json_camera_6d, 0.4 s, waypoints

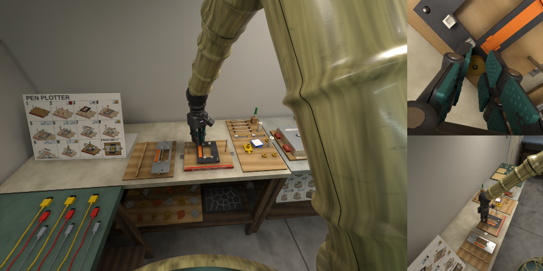R -27 17 759, 0 78 63, -80 38 -47, 20. Base. Head -3 39. Camera 551, 0 -78 -63
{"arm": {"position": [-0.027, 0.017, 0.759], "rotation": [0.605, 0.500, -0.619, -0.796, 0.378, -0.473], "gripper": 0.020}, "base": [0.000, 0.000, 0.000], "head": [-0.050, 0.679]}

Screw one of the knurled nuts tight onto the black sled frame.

{"arm": {"position": [-0.027, 0.017, 0.759], "rotation": [0.605, 0.504, -0.617, -0.797, 0.380, -0.470], "gripper": 0.030}, "base": [0.000, 0.000, -0.001], "head": [-0.043, 0.689]}
